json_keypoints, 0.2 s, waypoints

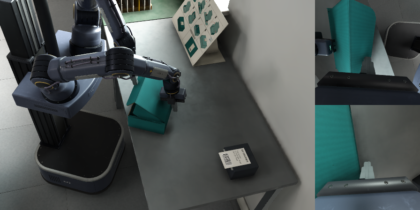R 558 -14 798, 20 0 -98, 98 0 20, 0. L 355 7 897, 20 0 -98, -98 0 -20, 0. Base. Camera 675 -1004 2037, -13 62 -78, 97 26 4
{"right": {"points": [533.5, -13.5, 915.9, 548.2, -14.1, 796.4, 567.8, -14.1, 800.5]}, "left": {"points": [330.4, 7.3, 1014.0, 345.1, 7.0, 894.5, 364.7, 7.1, 898.6]}, "base": [0.0, 0.0, 0.000]}

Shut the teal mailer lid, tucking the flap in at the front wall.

{"right": {"points": [533.4, -13.8, 915.5, 548.7, -13.9, 796.1, 568.4, -13.9, 800.3]}, "left": {"points": [345.1, 7.5, 1000.2, 360.1, 7.0, 880.7, 379.7, 7.0, 884.9]}, "base": [0.0, 0.1, 0.000]}
